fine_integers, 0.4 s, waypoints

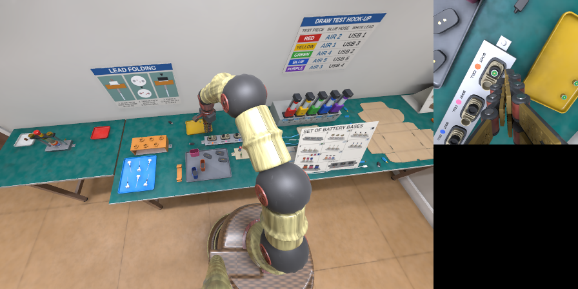R 645 251 96, 0 1 -100, 76 65 1, 0. Base. Camera 47 196 930, 51 0 -86, 1 -100 0
64550,25114,9603,13182,28506,129,0,0,0,0

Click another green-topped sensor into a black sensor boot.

72752,26724,10454,2641,31322,-10,2400,3,15,0
